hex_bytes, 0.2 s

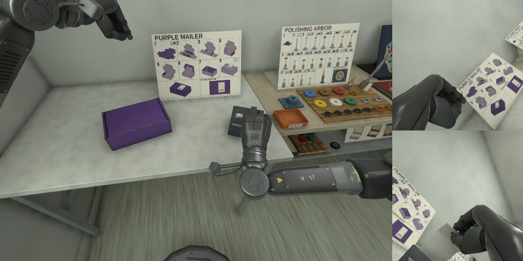R 168 377 398, 24 36 90, -6 -92 39, 0, tips 17 43 123, 22 53 125, 4 51 126, -12 46 121, -28 50 109. L -199 173 502, 16 87 47, -27 50 -83, 0, tips 15 -47 117, 26 -54 127, 4 -46 124, -13 -51 122, -28 -53 110. Base. Head 3 44. Camera 544, 0 74 67, 100 0 0

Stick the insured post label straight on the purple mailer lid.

9218D277170F8537CAFFF800800800800800800800800800800800800800800800800800800800800800FF48008008007E68157F3800800800800800800800800800800800800800800
